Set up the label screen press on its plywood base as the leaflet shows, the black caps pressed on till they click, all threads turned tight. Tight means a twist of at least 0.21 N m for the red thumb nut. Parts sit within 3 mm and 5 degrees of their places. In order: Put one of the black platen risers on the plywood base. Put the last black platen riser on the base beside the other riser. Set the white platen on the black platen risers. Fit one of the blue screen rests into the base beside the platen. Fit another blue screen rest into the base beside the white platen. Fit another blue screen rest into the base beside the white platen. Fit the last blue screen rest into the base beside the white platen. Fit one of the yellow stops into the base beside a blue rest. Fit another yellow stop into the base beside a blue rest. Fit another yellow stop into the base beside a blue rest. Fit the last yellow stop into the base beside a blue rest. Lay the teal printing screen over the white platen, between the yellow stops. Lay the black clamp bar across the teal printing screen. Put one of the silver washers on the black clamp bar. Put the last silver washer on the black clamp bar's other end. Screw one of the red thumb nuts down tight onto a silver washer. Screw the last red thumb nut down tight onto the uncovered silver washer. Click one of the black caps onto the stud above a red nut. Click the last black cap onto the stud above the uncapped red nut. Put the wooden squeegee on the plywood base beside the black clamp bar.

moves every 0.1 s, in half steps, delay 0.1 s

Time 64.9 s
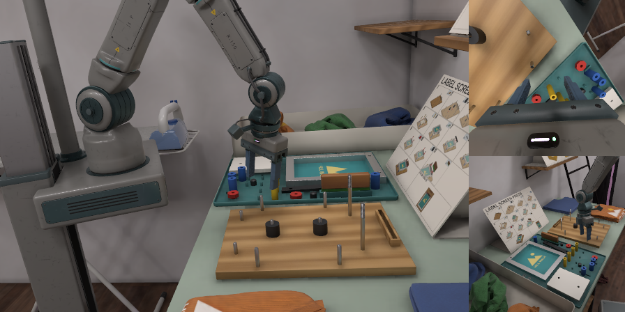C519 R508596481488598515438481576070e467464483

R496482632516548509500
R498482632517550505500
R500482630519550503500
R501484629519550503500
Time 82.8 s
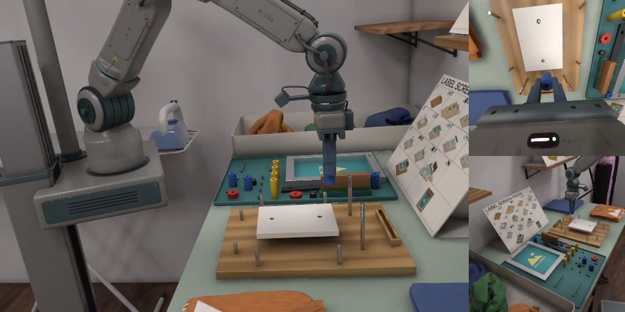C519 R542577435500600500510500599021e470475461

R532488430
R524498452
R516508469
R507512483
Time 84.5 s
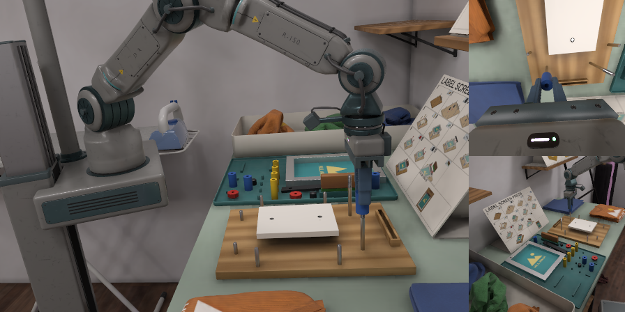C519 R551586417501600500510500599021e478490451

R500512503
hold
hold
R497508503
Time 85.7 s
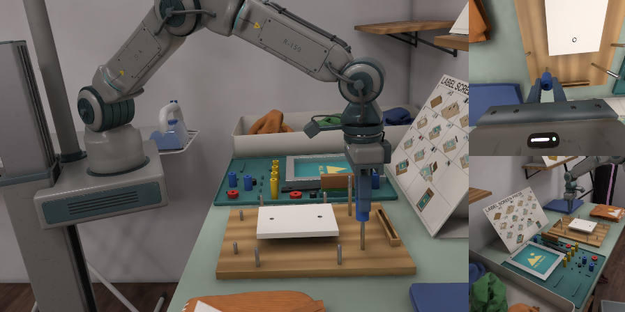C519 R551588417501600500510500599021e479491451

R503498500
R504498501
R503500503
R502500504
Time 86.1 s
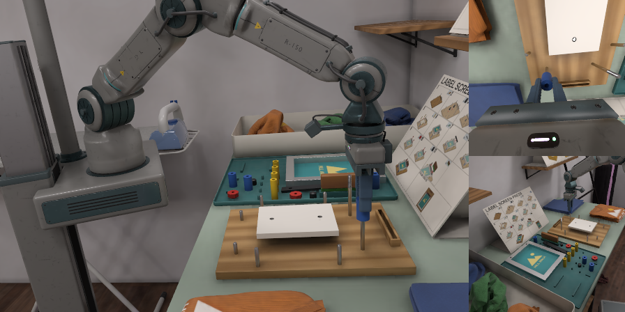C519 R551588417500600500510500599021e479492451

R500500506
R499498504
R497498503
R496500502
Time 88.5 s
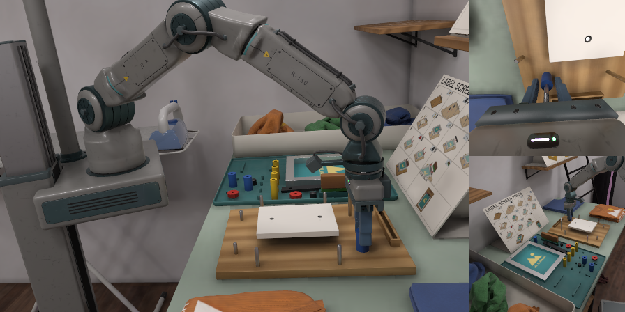C519 R551605417501600500510500599033e483499449

hold
R500480500
R499450502
R497416503
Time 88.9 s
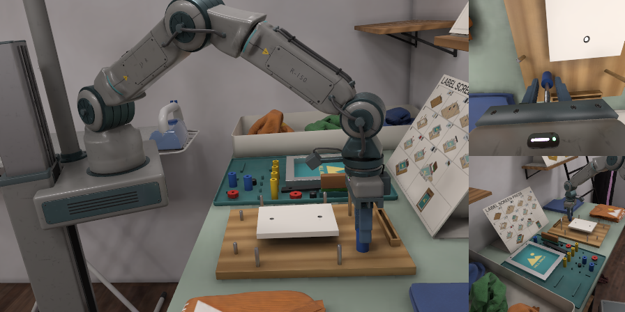C519 R551602417501600500510500599033e483498449

R494392510500502500500
R478406534500508500503e463432526
R454450571500516500500e458424538
R438490595502522501500
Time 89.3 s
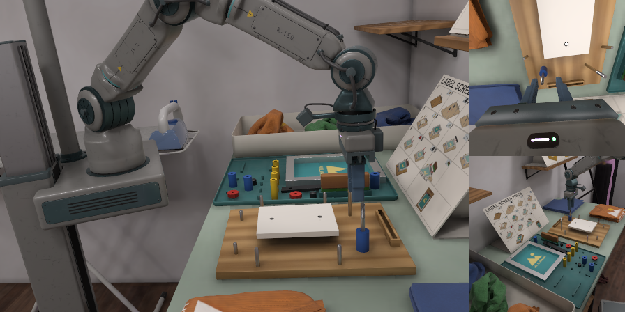C519 R548582422501600500515500599036e476486453

R433508603502524501500
R432516605500524500500
R430516606500524500500
R429516605502526501500
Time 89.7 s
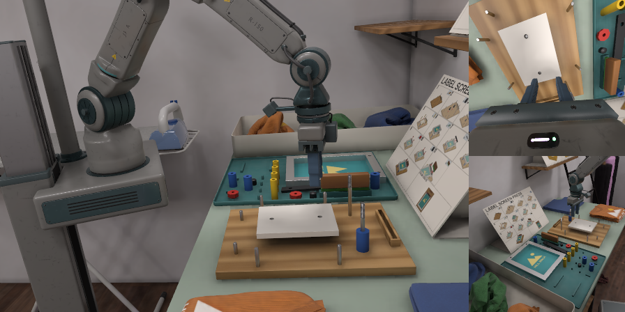C519 R533584444501600500532500595036e468471465

R432518605502526501500
R431518602502524501500
R432516605502524501500
R430516604502524501500
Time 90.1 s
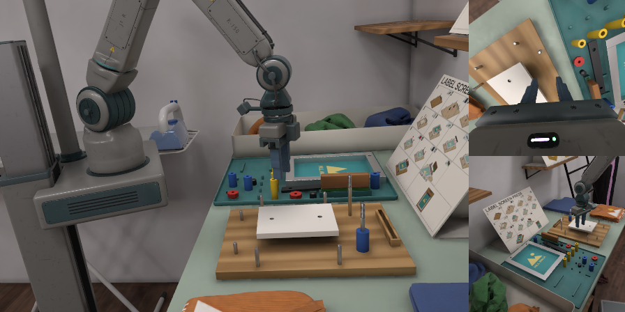C519 R518588467501600500550499587036e462462478

R431516602500524500500
R433516603500524500500
R432516605502524501500
R433516603502524501500
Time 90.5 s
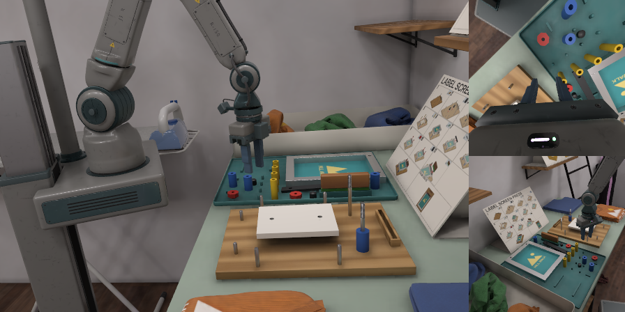C519 R502591490501600500565499576036e457457491

R435516598502524501500
R447518578500520500500
R466524550500512500500
R483524525502506501500
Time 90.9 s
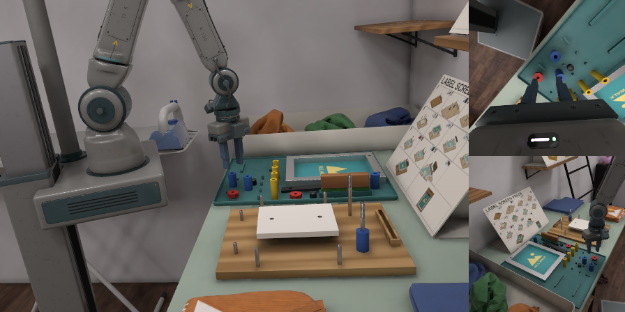C519 R490595509501600500576499565036e454456503

R495516509
R499508502
hold
hold
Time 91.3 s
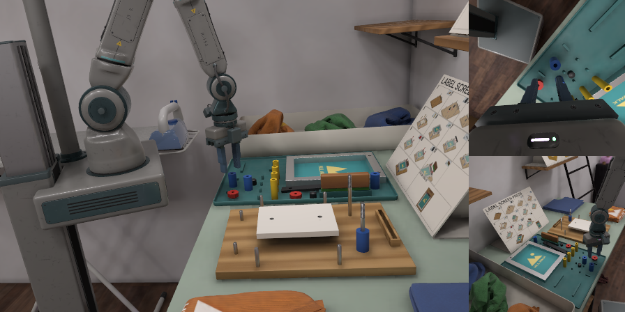C519 R488598511501600500577499563036e457457505

hold
hold
R525490498
R549484498
R554494499e519510493
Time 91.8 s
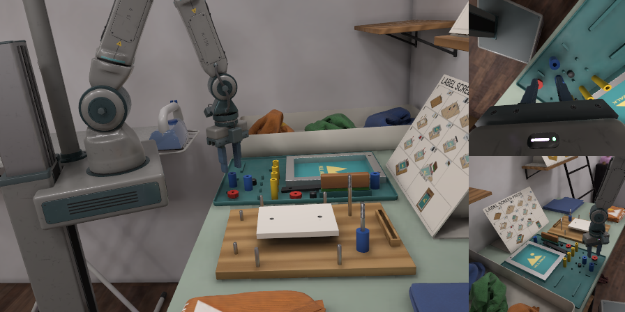C519 R490598511501600501577499563036e457457505

R543508500e528514495
R524510500e523512499
R508508499e510506501
Re504502501
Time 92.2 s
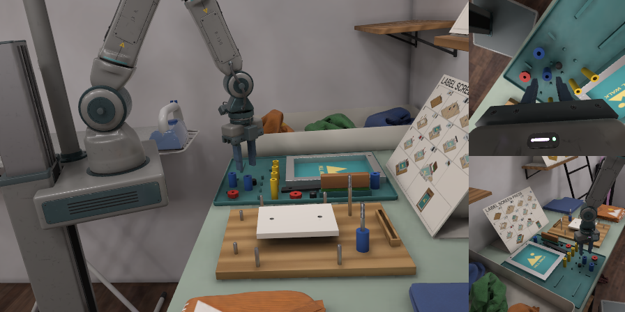C519 R500598511500600501577499563036e462459504

hold
hold
hold
R500524500
R501546498
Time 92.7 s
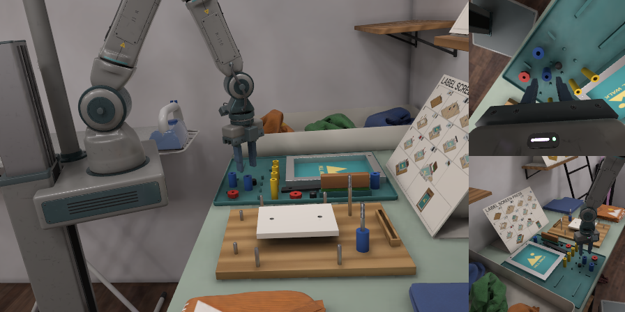C519 R500598511501600501577499563036e462460504

R501546498
R500532500
R500518500
R500510500
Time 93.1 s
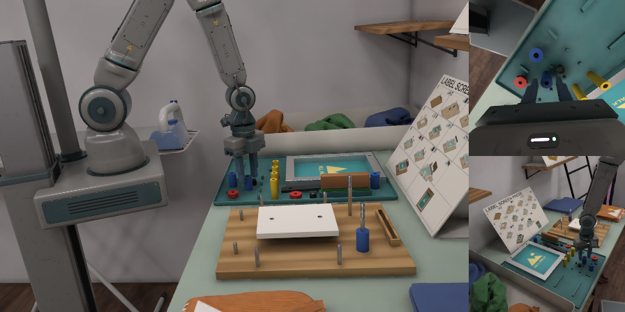C519 R500607511501600501577499563036e471465505

R500504500
hold
R500500500500500500464
hold
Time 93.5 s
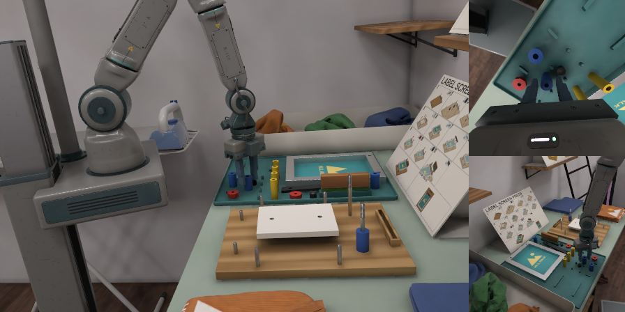C519 R500609511501600501577499563036e472466506

hold
hold
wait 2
R498474496
R498446487
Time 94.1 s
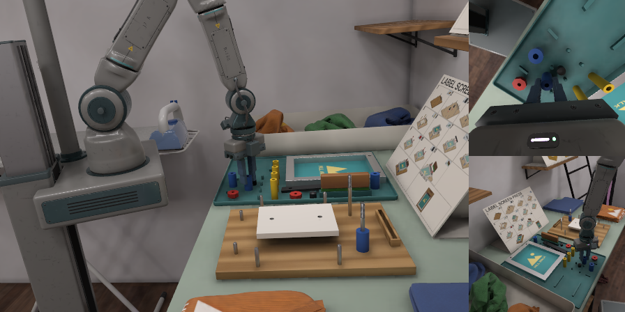C519 R500609511501600501577499563022e472466506

R494436455
R491444420
R489466394
R488486383
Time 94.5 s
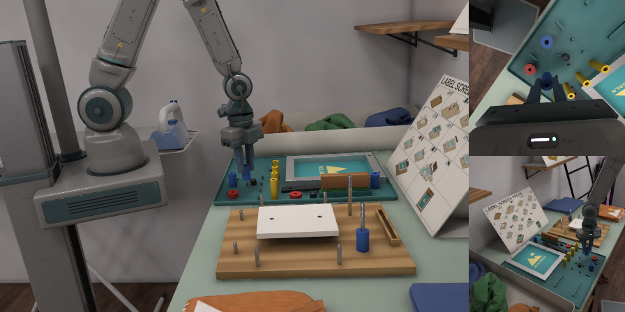C519 R499597501501600501577499563022e460458498

R488494380
R487494379497500500500e483500437
R485494380
R485496380
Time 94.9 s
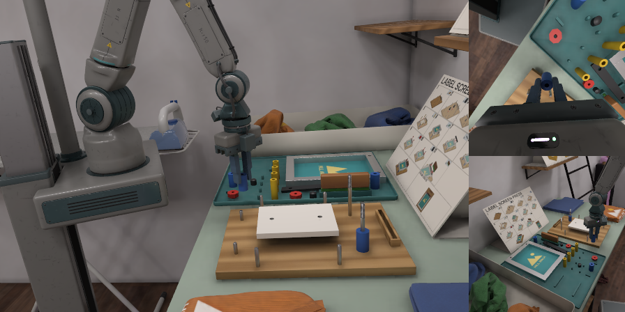C519 R496594475501600500577499563022e455457484

R488494380
R485494380
R485494383
R489496389
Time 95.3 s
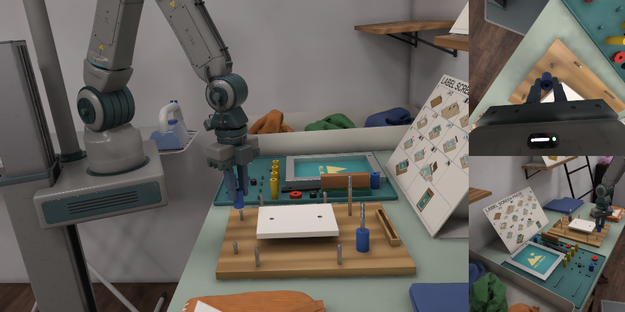C519 R493593449501600500577500563022e452459471

R490496406
R492498424
R494504447
R496512465
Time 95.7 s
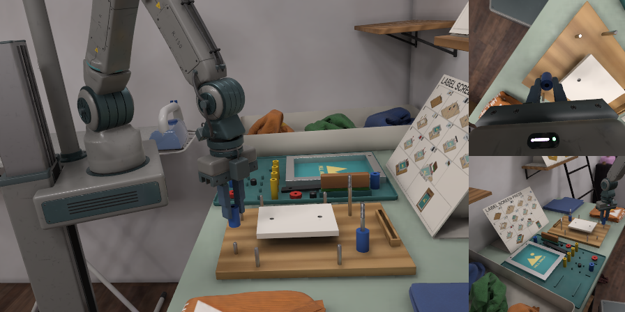C519 R490592428501600500577500563022e450462461

R497516482
R501514493
R500508500
hold
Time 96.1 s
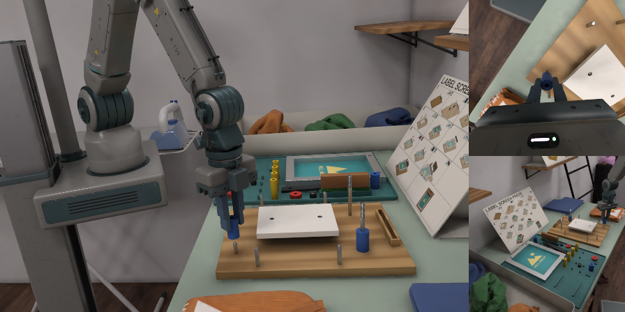C519 R490595423500600499577500563022e452465458

R500500500
hold
hold
hold
R502506501
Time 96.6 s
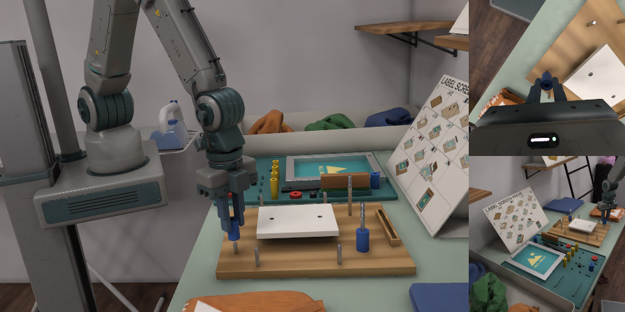C519 R490596423501600499577500563022e452465457

R502514501
R501516498
R500518500
R500524500
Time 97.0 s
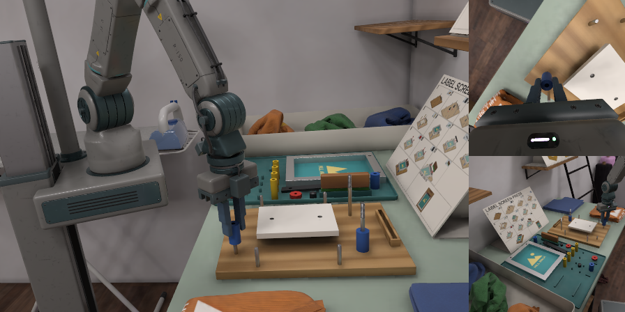C519 R490598423500600499577500563022e453466456

R500530500
R500526500
R500520500
hold
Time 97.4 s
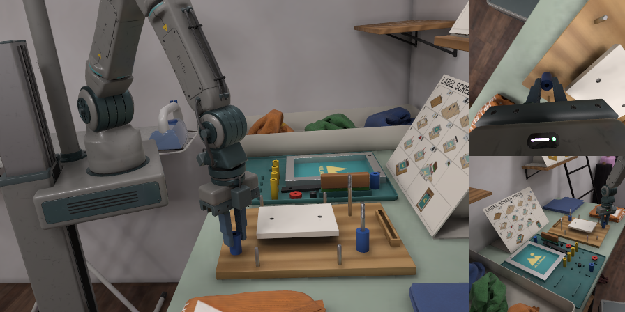C519 R490604423500600499577500563022e456469454

hold
hold
R500502500500500500511
R500500500
hold
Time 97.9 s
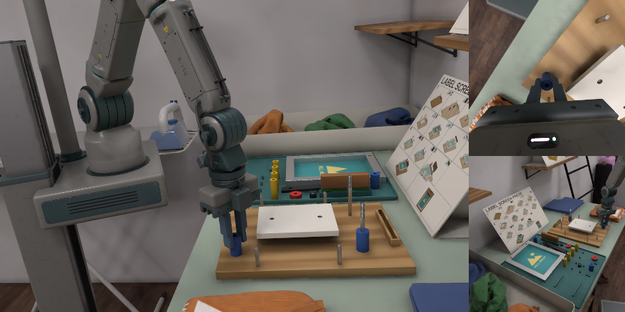C519 R490605423501600499577500563033e457470453

hold
R500484500
R502454501
R517444515500500500503e476472527
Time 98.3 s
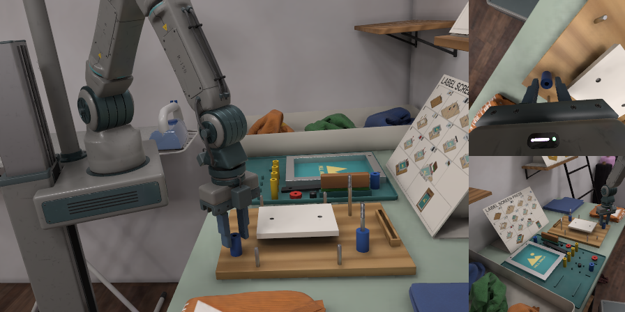C519 R490602423500600499577500563033e456469454

R543460535500502500500e499484531
R571482552500506500500
R589494565500508500500
R594498572500508500500
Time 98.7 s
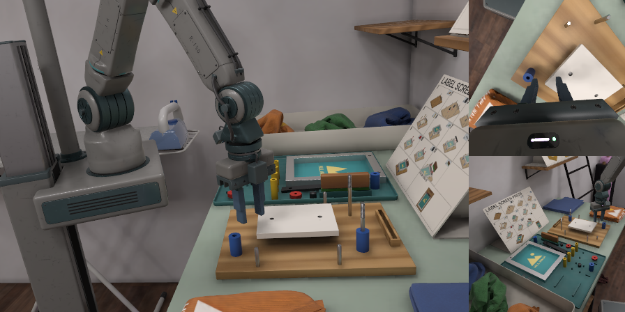C519 R502595431501600499579500561036e456465461

R597500572500508500500
R595502573500508500500
R595500573501508498500
R595500573501508498500
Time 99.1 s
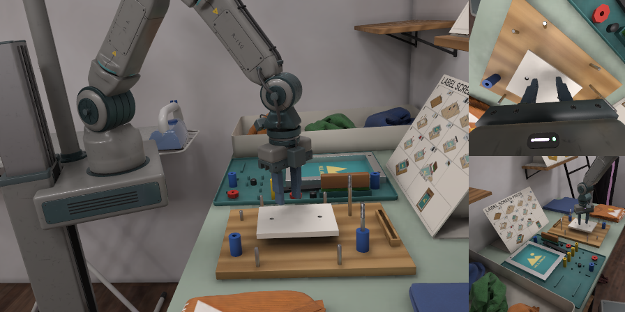C519 R522595448500600499583500556036e468469470

R597500572500506500500
R597500572500506500500
R594500572501508498500
R594500572501508498500
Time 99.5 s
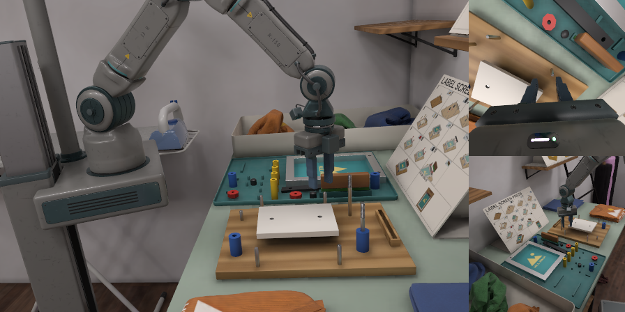C519 R544595464500600500586500551036e479475479

R597500572500508500500e549546532
R597500572498508499500
R595500570500508497500
R592500571501508498500
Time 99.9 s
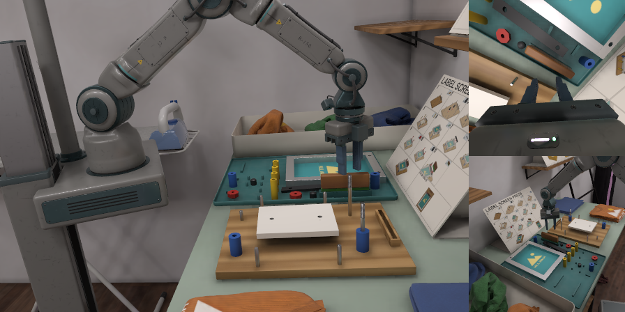C519 R565595479501600500589500546036e490485487

R588502567500506500500
R571508552500504500500
R544516531501504498500
R521518513
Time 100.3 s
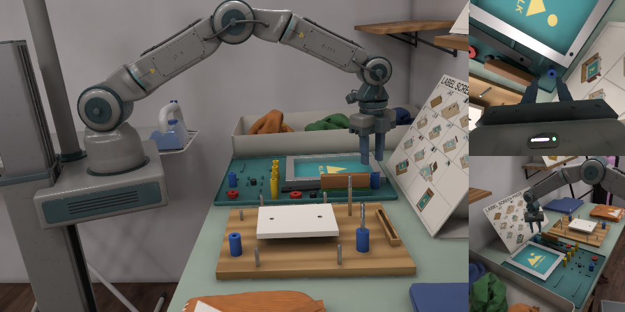C519 R582596493500600500591500542036e500500495

R507512504
R503506503
hold
hold
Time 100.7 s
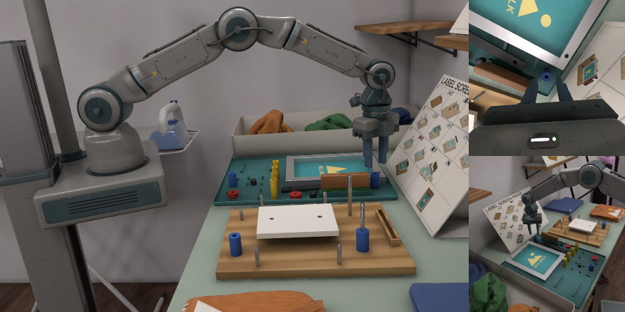C519 R583599494501600501591499541036e502505496

R498524499
R498548499
R501548498
R500534500
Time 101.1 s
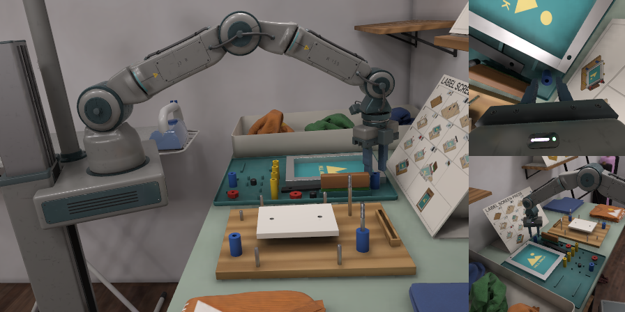C519 R583605494500600501591499541036e503507496

R500518500498500499500
R500510500
R500504500
hold
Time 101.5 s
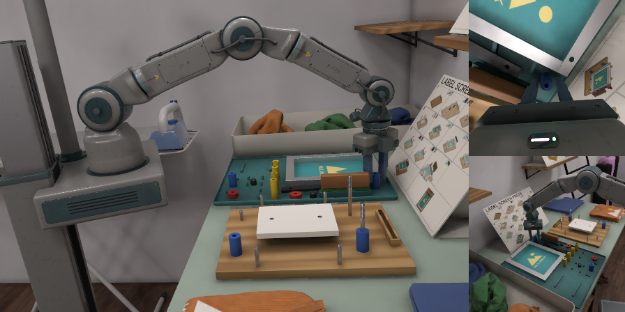C519 R583609494501600500591499541036e504510496

hold
R500498500500500500464
hold
hold
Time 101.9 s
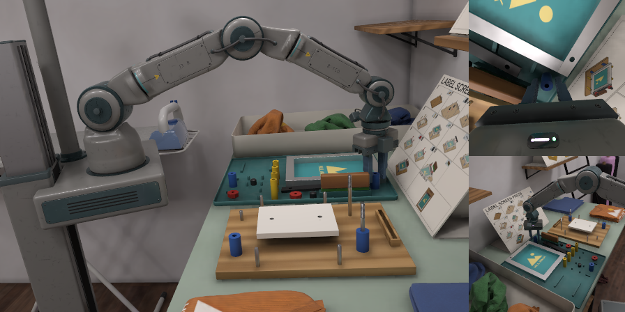C519 R583609494501600500591499541023e504510496

hold
hold
R500500500
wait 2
R500474500
R498444496
R488416484
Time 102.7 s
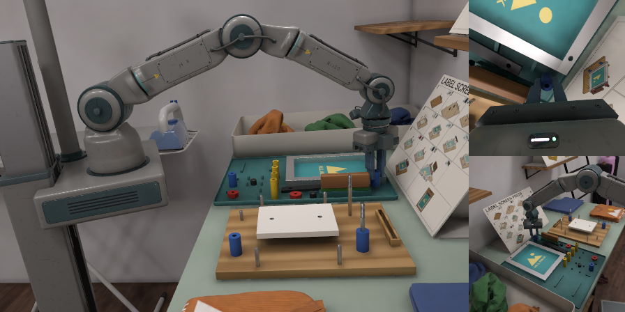C519 R583605494501600500591499541022e504509496

R475406465
R460414443
R447432424
R442450412
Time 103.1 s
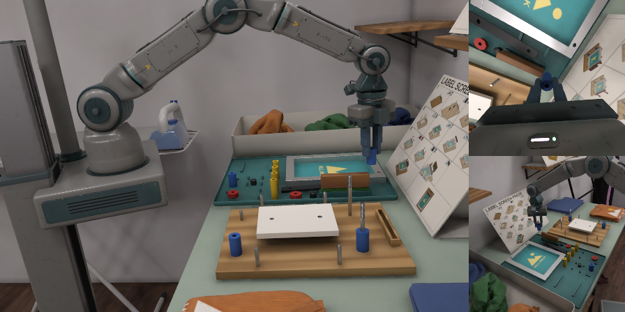C519 R577587484501600500591499541022e497494493

R437462408
R439468409
R442470414e457462455
R450476427
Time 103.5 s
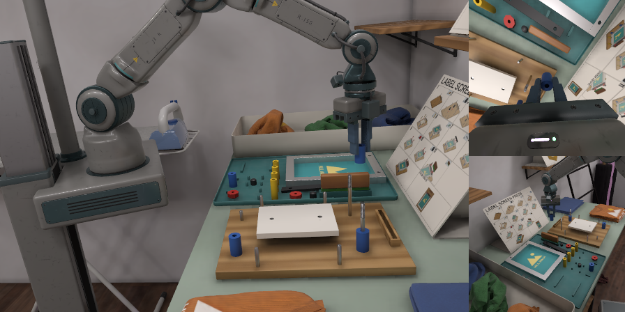C519 R564578464501600500591499541022e487482484

R461482442
R472494459
R481504473
R491510486
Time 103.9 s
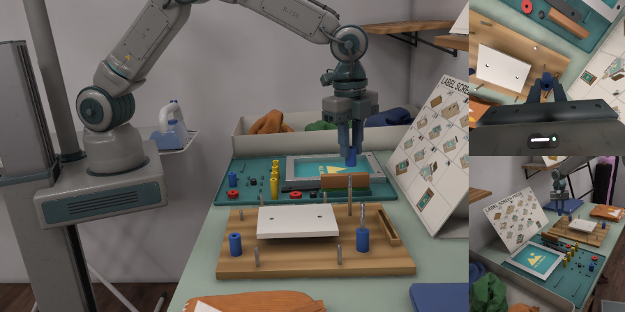C519 R556576452501600500591499541022e480477477

R497512495
hold
R501504498
R500500500
